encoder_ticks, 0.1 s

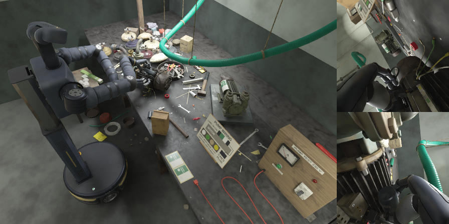R joints 76 -8 -91 67 19 -82 40, 646 93 939, 40 -52 -76, 86 50 11, 39, tips 13 17 125, 24 72 126, 6 70 125, -10 44 56, -22 42 51. L joints 73 24 -118 102 -31 -74 32, 604 48 903, 93 37 -8, -37 93 0, 9, tips 15 -36 122, 24 -61 124, 6 -61 124, -10 -40 60, -21 -40 55. Torso joints 691. Base. Camera 34 -1117 1932, 37 57 -73, 83 -55 0
2914,1960,1013,2806,2265,1120,2507,39,13,17,125,24,72,126,6,70,125,-10,44,56,-22,42,51,2874,2318,710,3206,1699,1211,2412,9,15,-36,122,24,-61,124,6,-61,124,-10,-40,60,-21,-40,55,691,0,0,2048

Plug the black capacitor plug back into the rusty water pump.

2913,1955,1014,2802,2271,1120,2502,24,14,45,118,24,62,124,6,60,122,-10,44,55,-22,41,51,2871,2318,709,3207,1697,1208,2412,44,15,-14,124,24,-75,125,7,-74,126,-10,-41,65,-21,-40,59,691,0,0,2048
